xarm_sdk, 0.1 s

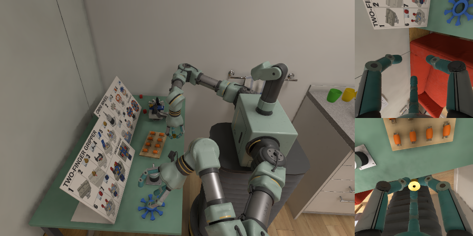R 407 -106 940, 1 1 -100, -72 -70 -1, 20, tips 0 -17 146, 16 10 147, -16 9 146. L 458 343 1100, 68 19 -70, -55 -50 -67, 59, tips 0 38 146, 32 -19 147, -32 -19 147. Base. Camera 360 703 1711, 3 -78 -62, -100 -6 3
right.set_servo_cartesian([406.8, -106.1, 939.7, -179.4, 0.2, -45.7])
right.set_gripper_position(120)
right.move_thumb(0.0, -17.2, 146.5)
right.move_index(15.8, 9.7, 146.9)
right.move_middle(-16.0, 9.2, 146.5)
left.set_servo_cartesian([458.2, 342.8, 1099.6, -136.5, -13.7, -60.1])
left.set_gripper_position(353)
left.move_thumb(0.0, 37.7, 146.4)
left.move_index(32.4, -18.6, 146.6)
left.move_middle(-32.5, -18.7, 146.6)
base.move(0.0, 0.0, 0.0)

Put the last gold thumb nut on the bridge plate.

right.set_servo_cartesian([414.5, -177.8, 943.6, -179.8, -0.2, -50.7])
right.set_gripper_position(31)
right.move_thumb(0.0, -7.9, 142.5)
right.move_index(3.9, 2.7, 140.9)
right.move_middle(-4.6, 3.5, 140.8)
left.set_servo_cartesian([458.0, 343.4, 1099.5, -136.5, -13.7, -60.1])
left.set_gripper_position(356)
left.move_thumb(0.0, 37.4, 146.4)
left.move_index(32.8, -18.7, 146.7)
left.move_middle(-32.8, -18.8, 146.7)
base.move(0.0, 0.1, 0.0)
